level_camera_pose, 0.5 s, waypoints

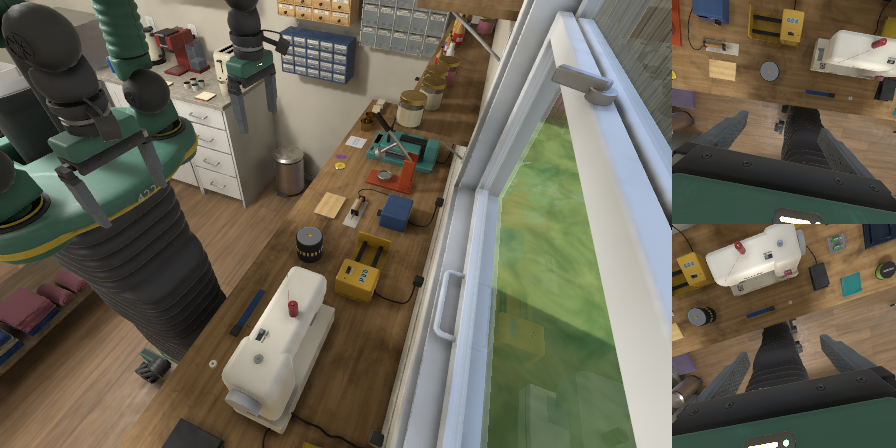R -350 402 435, 0 100 0, -45 0 -89, 110. L -177 403 748, 0 100 0, -45 0 -89, 110. Base. Camera 1877, 3 72 69, 100 -4 0
R412601359500600500455500411110 L456601437500600500455500411110 B500500500

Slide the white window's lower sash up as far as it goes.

R412601357500600500455500411110 L456601435500600500455500411110 B547433549
